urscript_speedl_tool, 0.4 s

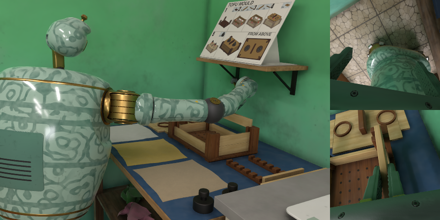R 279 351 1464, -34 67 66, 89 0 45, 11. L -472 669 1302, 0 100 0, 97 0 -23, 110. Base. Camera 1307, 1 23 97, 100 -2 0

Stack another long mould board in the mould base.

speedl(in_tool([-0.013, -0.002, 0.013, 0.00, 0.01, 0.00]), a=5) # right
rq_move(255) # right
speedl(in_tool([0.000, 0.000, 0.000, 0.00, 0.00, 0.00]), a=5) # left
rq_move(0) # left
set_base([0.000, 0.000, 0.000])
